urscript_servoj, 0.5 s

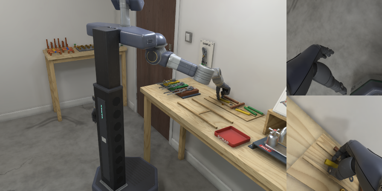R joints 71 75 -105 81 57 -40 34, 551 -400 877, 0 0 -100, 99 -13 0, 10, tips 15 29 124, 15 65 125, 7 43 75, -10 40 66, -22 39 60. L joints 90 11 -5 32 2 -35 -7, 108 468 496, -9 -47 -88, -15 -87 48, 96, tips 15 12 123, 21 -106 124, 4 -106 125, -13 -107 122, -28 -104 102. Torso joints 615. Base. Camera -947 -1185 1612, 63 66 -41, 72 -69 0
servoj([1.2317, 1.3165, -1.8275, 1.4202, 0.9903, -0.7039, 0.5908]) # right
rq_move(229) # right
set_thumb([0.015, 0.029, 0.124]) # right
set_index([0.015, 0.065, 0.125]) # right
set_middle([0.007, 0.043, 0.075]) # right
set_ring([-0.010, 0.040, 0.066]) # right
set_little([-0.022, 0.039, 0.060]) # right
servoj([1.5668, 0.1995, -0.0810, 0.5559, 0.0371, -0.6082, -0.1174]) # left
rq_move(0) # left
set_thumb([0.015, 0.012, 0.123]) # left
set_index([0.021, -0.106, 0.124]) # left
set_middle([0.004, -0.106, 0.125]) # left
set_ring([-0.013, -0.107, 0.122]) # left
set_little([-0.028, -0.104, 0.102]) # left
set_torso([0.615])
set_base([0.000, 0.000, 0.0000])

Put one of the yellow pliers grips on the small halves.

servoj([1.2281, 1.3025, -1.8318, 1.4081, 0.9788, -0.6948, 0.5905]) # right
rq_move(247) # right
set_thumb([0.015, 0.035, 0.124]) # right
set_index([0.016, 0.061, 0.125]) # right
set_ring([-0.010, 0.040, 0.067]) # right
set_little([-0.021, 0.039, 0.060]) # right
servoj([1.5664, 0.1988, -0.0812, 0.5572, 0.0365, -0.6087, -0.1162]) # left
set_base([0.000, 0.000, 0.0004])
